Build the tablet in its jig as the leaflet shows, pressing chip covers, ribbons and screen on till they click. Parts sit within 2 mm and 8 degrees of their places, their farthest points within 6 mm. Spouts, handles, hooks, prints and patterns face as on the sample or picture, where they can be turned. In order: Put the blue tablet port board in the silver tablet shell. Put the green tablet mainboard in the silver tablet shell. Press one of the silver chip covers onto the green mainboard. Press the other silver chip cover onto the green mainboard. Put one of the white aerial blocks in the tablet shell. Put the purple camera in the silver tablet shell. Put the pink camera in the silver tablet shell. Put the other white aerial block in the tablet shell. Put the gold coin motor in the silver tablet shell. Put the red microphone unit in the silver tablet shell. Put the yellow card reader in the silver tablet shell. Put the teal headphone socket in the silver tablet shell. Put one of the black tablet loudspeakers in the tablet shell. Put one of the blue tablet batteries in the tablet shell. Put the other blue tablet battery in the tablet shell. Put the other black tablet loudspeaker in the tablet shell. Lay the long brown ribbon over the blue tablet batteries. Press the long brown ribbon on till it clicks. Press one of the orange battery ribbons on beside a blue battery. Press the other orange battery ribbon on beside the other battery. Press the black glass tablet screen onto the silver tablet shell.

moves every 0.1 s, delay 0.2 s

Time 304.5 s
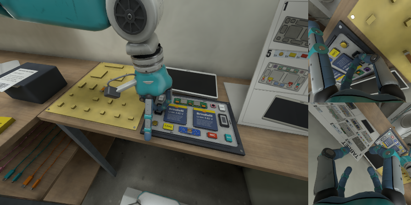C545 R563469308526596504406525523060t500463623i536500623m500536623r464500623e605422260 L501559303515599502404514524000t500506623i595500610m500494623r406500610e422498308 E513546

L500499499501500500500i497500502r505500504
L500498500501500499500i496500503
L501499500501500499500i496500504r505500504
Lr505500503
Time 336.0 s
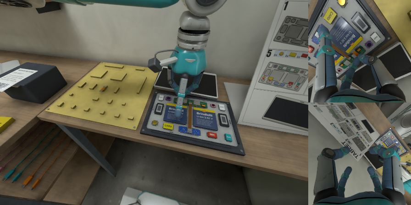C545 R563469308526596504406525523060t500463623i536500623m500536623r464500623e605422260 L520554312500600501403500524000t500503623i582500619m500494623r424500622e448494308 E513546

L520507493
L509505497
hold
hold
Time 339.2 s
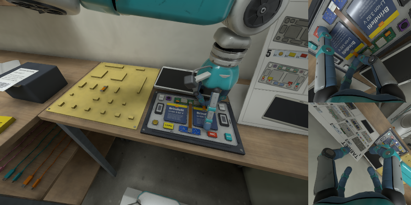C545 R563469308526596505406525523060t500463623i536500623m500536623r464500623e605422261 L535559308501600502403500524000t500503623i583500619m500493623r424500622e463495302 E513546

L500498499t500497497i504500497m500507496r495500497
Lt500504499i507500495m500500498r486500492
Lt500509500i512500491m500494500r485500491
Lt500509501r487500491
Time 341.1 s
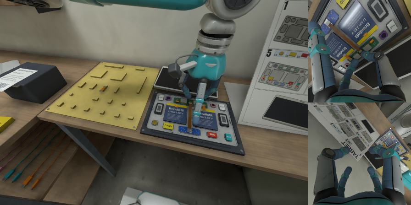C545 R563469308526596504406525523060t500463623i536500623m500536623r464500623e605422260 L524554310500600502403500524013t500514623i593500612m500487623r404500608e452493307 E513546

L451499513499501500500e453495506
L452499513
L452498513
L451499513
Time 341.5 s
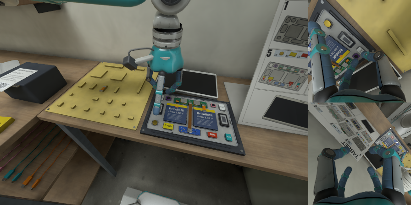C545 R563469308526596504406525523060t500463623i536500623m500536623r464500623e605422260 L503554316501600501403500525013t500514623i593500612m500487623r404500608e431493311 E513546

L452499513
L451499513
L452499513500501500500
L455501513
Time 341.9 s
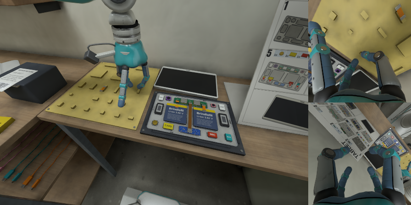C545 R563469308526596504406525523060t500463623i536500623m500536623r464500623e605422260 L482554322501600501403500525013t500514623i593500612m500487623r404500608e411490309 E513546

L458502512
L469505508
L481507504
L491504502
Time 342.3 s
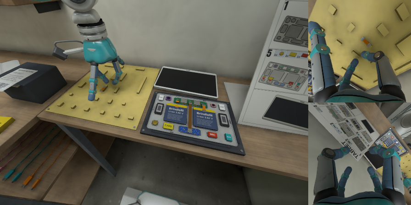C545 R563469308526596504406525523060t500463623i536500623m500536623r464500623e605422260 L461555328501600501403500526013t500514623i593500612m500487623r404500608e394486304 E513546

hold
hold
hold
L500503500500501500500
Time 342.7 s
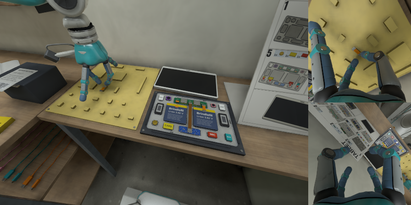C545 R563469308526596504406525523060t500463623i536500623m500536623r464500623e605422260 L456557329501600501403500526013t500514623i593500612m500487623r404500608e391486302 E513546

L499506500500502500500
L500505499
L500503499
L500501499
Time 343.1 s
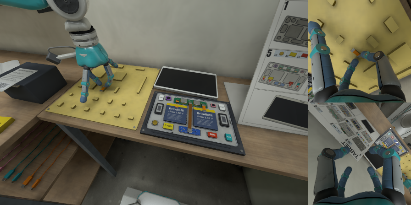C545 R563469308526596504406525523060t500463623i536500623m500536623r464500623e605422260 L456559330501600501404500527013t500514623i593500612m500487623r404500608e391487302 E513546

hold
Lt500496500m500504500
Lt500495500m500505500
Lt500495500m500505500
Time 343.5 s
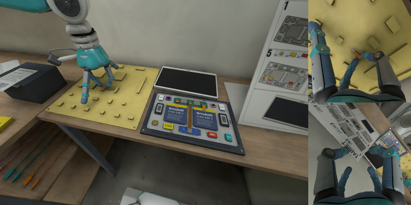C545 R563469308526596504406525523060t500463623i536500623m500536623r464500623e605422260 L456560329501600501404500527013t500513623i593500612m500487623r404500608e391488302 E513546

Lt500495500m500506500
Lt500495500m500506500
Lt500495500m500502500
Lt500497498m500505497
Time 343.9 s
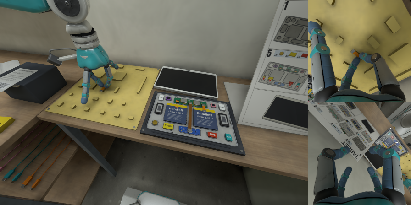C545 R563469308526596504406525523060t500463623i536500623m500536623r464500623e605422260 L456560329501600501404500527002t500508623i593500612m500492624r404500608e391488302 E513546

Lt500494497i502500499m500511494r503500503
Lt500493496i498500501m500514493r505500504
Li496500503m500512494r505500504
Li495500504r505500504
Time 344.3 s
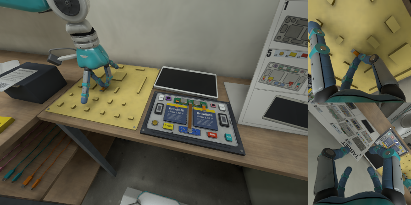C545 R563469308526596504406525523060t500463623i536500623m500536623r464500623e605422260 L456560329501600501404500527000t500505623i593500611m500495623r404500609e391488302 E513546

Li495500504r505500504
Li494500504r505500504
Lr506500504
Li496500503r506500504
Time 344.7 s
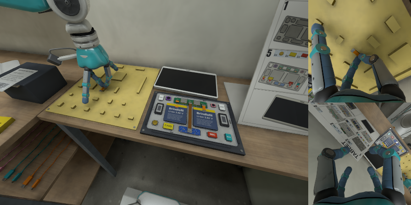C545 R563469308526596504406525523060t500463623i536500623m500536623r464500623e605422260 L456559329501600501404500527000t500505623i588500615m500495623r411500614e391488302 E513546

Li495500503r506500504
L500498499i496500502r506500503
L500496499i499500500
L500493500i499500500r503500502
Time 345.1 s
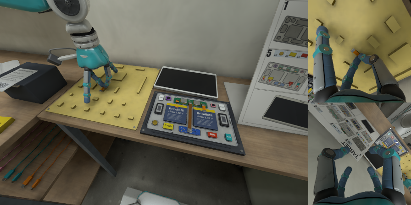C545 R563469308526596504406525523060t500463623i536500623m500536623r464500623e605422260 L456559329501600501404500527000t500505623i582500619m500495624r417500618e391488302 E513546

L500490500i497500501r504500502
L500492499i496500502
Li496500502r501500500
Li497500502r501500500
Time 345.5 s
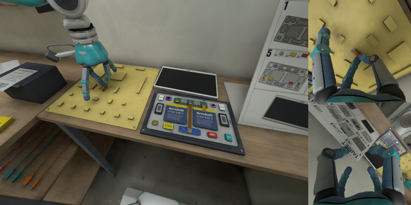C545 R563469308526596504406525523060t500463623i536500623m500536623r464500623e605422260 L456557329501600501404500527000t500505623i579500620m500495624r422500621e391487302 E513546

Lr501500500
L500498499
L506495498
L514492496i501500499e510497506
L527492491e520500510
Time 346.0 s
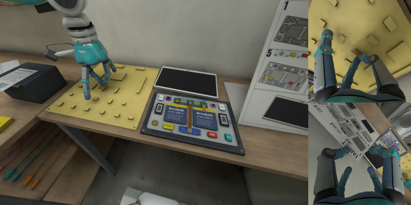C545 R563469308526596504406525523060t500463623i536500623m500536623r464500623e605422260 L456556329501600501404500527000t500505623i576500622m500495624r424500622e391486302 E513546

L539494487500499500500i501500499e531506513
L547497485i499500500
L549498485500499500500
L551498484
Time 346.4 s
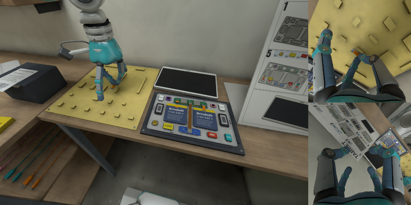C545 R563470308526596504406525523060t500463623i536500623m500536623r464500623e605422260 L470554325500600501404500527000t500505623i577500621m500495624r425500622e399487306 E513546

L551498484501499500500
L551499484
L551499483500499500500
L548500484
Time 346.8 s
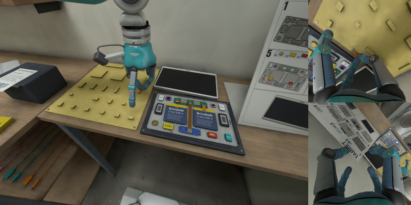C545 R563469308526596504406525523060t500463623i536500623m500536623r464500623e605422260 L493554319500600501403500525000t500505623i575500622m500495624r425500622e418491310 E513546

L543502486500499499500
L533505489
L521507493
L509505496
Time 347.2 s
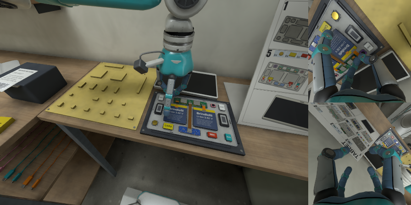C545 R563469308526596504406525523060t500463623i536500623m500536623r464500623e605422260 L513555313501600501403500524000t500505623i575500622m500495624r425500622e439494310 E513546

L502501498
hold
hold
L500499499
L500501499
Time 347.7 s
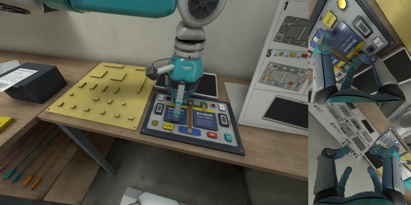C545 R563469308526596504406525523060t500463623i536500623m500536623r464500623e605422260 L517557311501600501403501524000t500505623i575500622m500495624r425500622e444496308 E513546

L499502499
L499501499
hold
L500499499
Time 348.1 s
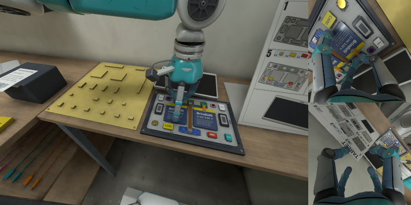C545 R563469308526596504406525523060t500463623i536500623m500536623r464500623e605422260 L517558311501600501403501524000t500505623i575500622m500495624r425500622e444496308 E513546

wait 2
L500499499
L500500499
L500502499501500500500
L499504499
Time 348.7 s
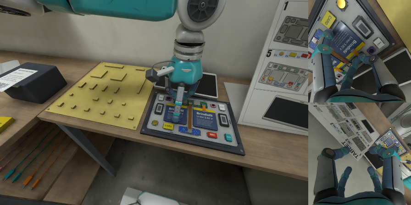C545 R563469308526596504406525523060t500463623i536500623m500536623r464500623e605422260 L517559311501600501403501524000t500505623i575500622m500495624r425500622e444496308 E513546

L498506499
L498509499
L497512498
L497515498
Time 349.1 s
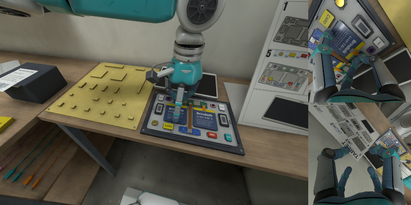C545 R563469308526596505406525523060t500463623i536500623m500536623r464500623e605422260 L517559312502600502403501524000t500505623i575500622m500495623r425500622e444496308 E513546

L496517499
L496520499
hold
hold
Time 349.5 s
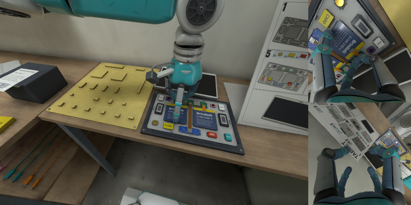C545 R563469308526596505406525523060t500463623i536500623m500536623r464500623e605422261 L517559312502600503403501524000t500505623i575500622m500495623r425500622e444497308 E513546

hold
L497513498
L498507498
L499502498
L499499498
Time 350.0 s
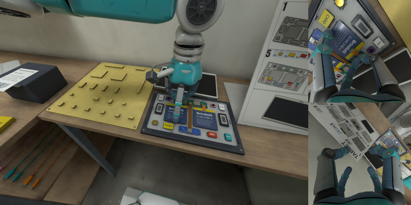C545 R563469308526596505406525523060t500463623i536500623m500536623r464500623e605422261 L517559312502600503403501524000t500505623i575500622m500495623r425500622e444497308 E513546

L499498498t500496497i506500497m500507495r495500498
Lt500503499i512500494m500498498r488500494
Lt500508500i516500491m500492500r484500491
Li514500491
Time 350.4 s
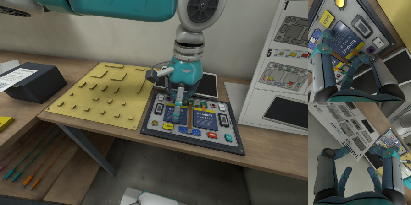C545 R563469308526596504406525523060t500463623i536500623m500536623r464500623e605422260 L517559311501600502403500524000t500505623i577500621m500495623r422500621e444496308 E513546

Li510500493r491500493
hold
Li503500497r497500497
Li503500498r497500497
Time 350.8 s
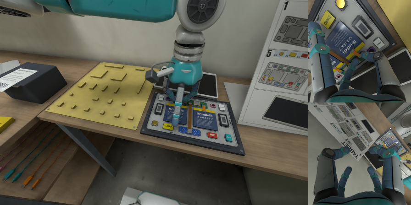C545 R563469308526596505406525523060t500463623i536500623m500536623r464500623e605422260 L517559311501600502403500524011t500513623i593500611m500488623r408500612e444496308 E513546

Lm500499500r495500496
hold
hold
L500495499500496500500i501500499
L500492499500491499500t500504500m500496500e499496502
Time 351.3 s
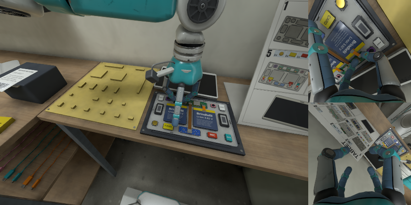C545 R563469308526596504406525523060t500463623i536500623m500536623r464500623e605422260 L517559311501600502403500524012t500513623i595500609m500487623r406500611e444496308 E513546

L500493499500487499500t500506500m500494500
L499496499500484500500
L500498498499482500500
L500499498499482500500
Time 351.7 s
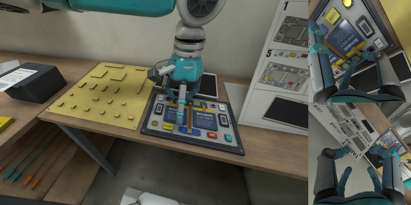C545 R563469308526596504406525523060t500463623i536500623m500536623r464500623e605422260 L517557311502600502401501512018t500516623i595500610m500485623r404500609e444495308 E513546

L500498499500482500500
L499498499500482500500
L499499498500482500500
L499499498500483500500
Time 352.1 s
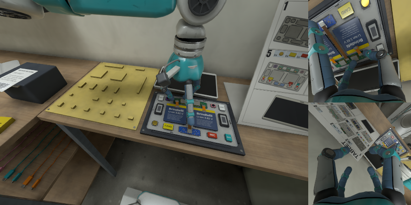C545 R563469308526596504406525523060t500463623i536500623m500536623r464500623e605422260 L517556311501600501401501485024t500519623i595500610m500481623r404500609e444497308 E513546

L500498498500483500500
L500498498500482500500
L500498498500482500500
L500499498500482500500
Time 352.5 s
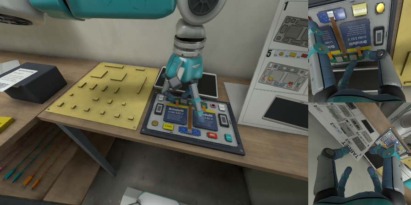C545 R563469308526596504406525523060t500463623i536500623m500536623r464500623e605422260 L516556311501600501409501459024t500519623i595500610m500481623r404500609e444499307 E513546

L499499498500482500500
L499498498500482500500
L499498498500483500500
L500499498499483500500
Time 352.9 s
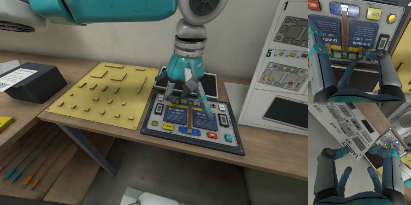C545 R563469308526596504406525523060t500463623i536500623m500536623r464500623e605422260 L516556310501600501424501435024t500519623i595500610m500481623r404500609e444502306 E513546

L500499498499482500500
L499499498500482500500e499502499
L499498498500482500500
L499498499500482500500
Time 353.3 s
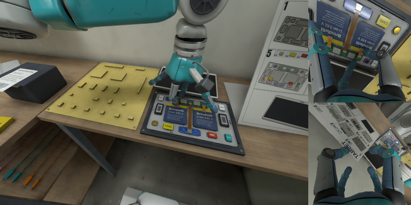C545 R563469308526596504406525523060t500463623i536500623m500536623r464500623e605422260 L516556309500600500444501417024t500519623i595500610m500481623r404500609e444504304 E513546

L500499498500483500500
L500499498500483500500
L500498498500482500500
L500498498500484500500
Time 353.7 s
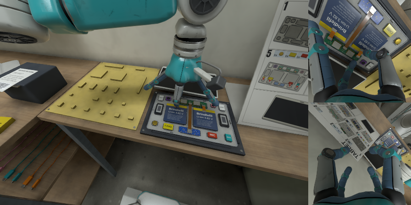C545 R563469308526596504406525523060t500463623i536500623m500536623r464500623e605422260 L516556309500600500469501405024t500519623i595500610m500481623r404500609e444505304 E513546

L499499498500490500500
L499499499
hold
hold
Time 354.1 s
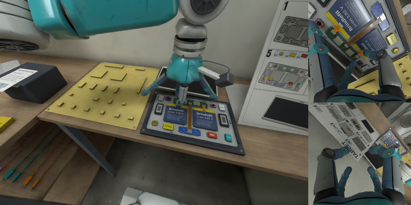C545 R563469308526596504406525523060t500463623i536500623m500536623r464500623e605422260 L516556308500600500491500400024t500519623i595500610m500481623r404500609e444507302 E513546

L500503500
L500506500501500500500
L500506500
L500503500
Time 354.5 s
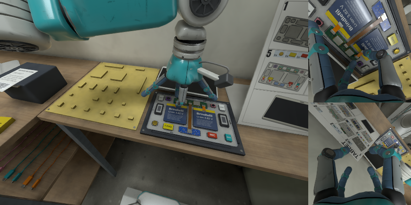C545 R563469308526596504406525523060t500463623i536500623m500536623r464500623e605422260 L516557309501600500491500400024t500519623i595500610m500481623r404500609e444508302 E513546

L500501499
hold
hold
Lt500496500m500505500
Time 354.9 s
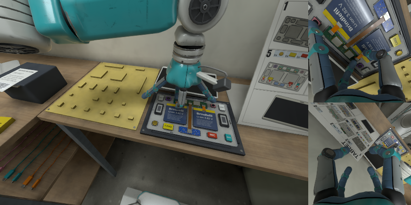C545 R563469308526596504406525523060t500463623i536500623m500536623r464500623e605422260 L516559309500600501491501400024t500519623i595500610m500481623r404500609e444508302 E513546

Lt500495500
Lt500495500m500505500
Lt500498499m500503498
Lt500496498i499500500m500507497r501500501
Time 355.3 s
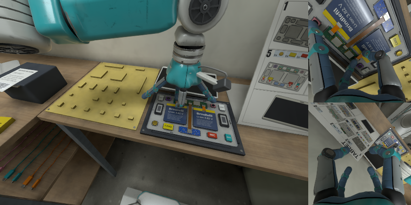C545 R563469308526596504406525523060t500463623i536500623m500536623r464500623e605422260 L516559309500600501491501400020t500516624i595500610m500483624r404500609e444508302 E513546

Li498500502r503500502
Li497500502r504500503
hold
Li499500501r505500504
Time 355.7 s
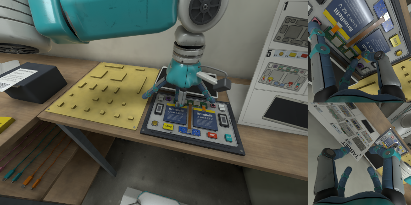C545 R563469308526596504406525523060t500463623i536500623m500536623r464500623e605422260 L516559309501600501491501400015t500514623i592500612m500486623r407500611e444508302 E513546

L499499499500501500500i496500503r505500504
L500499500498504500500
L500498500497508501500i498500501
L501498500496509501500i499500500r501500500
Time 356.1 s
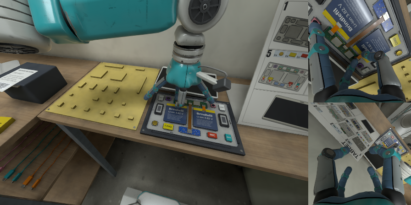C545 R563469308526596504406525523060t500463623i536500623m500536623r464500623e605422260 L516559309501600501489501401015t500514623i590500614m500486623r411500615e444508302 E513546

L501498500496509500500i499500501
hold
L499499500500502500500
Li500500499
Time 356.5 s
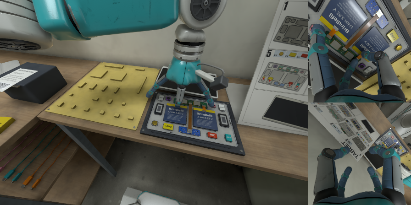C545 R563469308526596504406525523060t500463623i536500623m500536623r464500623e605422260 L516558309500600495477495403015t500514623i588500615m500486623r414500616e445507302 E513546

Li502500498r500500501
Li502500499
L500499499i499500501r501500501
L500500499r499500499
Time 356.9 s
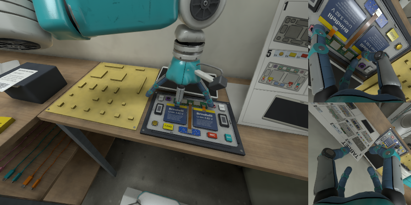C545 R563469308526596504406525523060t500463623i536500623m500536623r464500623e605422260 L516559309499600495476495403015t500514623i588500615m500486623r412500615e445507302 E513546

L500502499i499500500r497500498
L499503499r499500499
L499505499501500500500i499500500
L498508499r500500499
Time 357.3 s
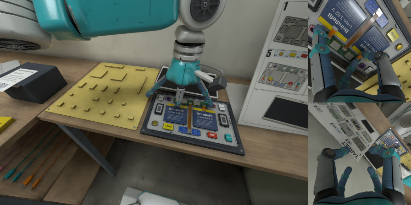C545 R563469308526596505406525523060t500463623i536500623m500536623r464500623e605422260 L516559309499600495476495403015t500515623i587500616m500486623r411500615e445507302 E513546

L498510499501500500500i499500501r501500500
L498512499501500500500
L497514499501499500500
L497516499
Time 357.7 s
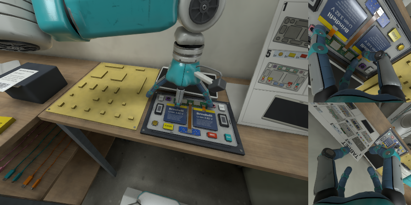C545 R563469308526596505406525523060t500463623i536500623m500536623r464500623e605422260 L516559310500600497476498403015t500515623i586500616m500487622r412500615e444507302 E513546

L497517499
L497517499500500501500
hold
hold
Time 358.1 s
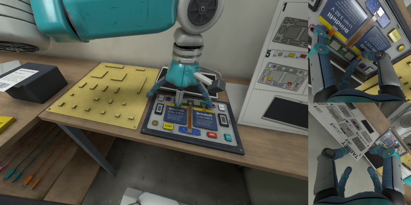C545 R563469308526596505406525523060t500463623i536500623m500536623r464500623e605422261 L516560310501600498476499403016t500515622i586500616m500486622r413500615e444508303 E513546

L498510499
L499505499
L499501499
L500498499r501500501
L500497499t500498499i503500498m500502499r498500499
